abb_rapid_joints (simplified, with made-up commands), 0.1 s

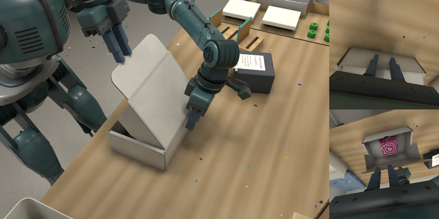R joints 140 22 -106 107 -64 77 74, 408 -37 256, 35 3 -94, -8 100 0, 20. L joints 95 2 -99 41 113 -91 43, 568 19 68, -18 -15 -97, 10 -99 13, 30. Torso joints 294. Base. Camera 777 -486 660, -35 61 -71, 87 50 0
T_ROB_R: MoveAbsJ [139.9,22.1,-106.5,106.6,-64.5,77.2,73.8], v10, fine, tool0;
T_ROB_R: g_MoveTo 19.5;
T_ROB_L: MoveAbsJ [95.4,2.0,-99.0,41.0,113.5,-91.4,43.2], v10, fine, tool0;
T_ROB_L: g_MoveTo 30.3;
Set_torso [294.1];
Set_base [0.0,0.0,0.0];

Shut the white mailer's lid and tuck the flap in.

T_ROB_R: MoveAbsJ [141.4,22.1,-108.1,110.2,-66.4,74.1,76.6], v150, fine, tool0;
T_ROB_L: MoveAbsJ [95.7,3.2,-99.0,43.1,113.5,-91.1,44.1], v100, fine, tool0;
T_ROB_L: g_MoveTo 50.3;
Set_base [0.0,-0.1,0.0];
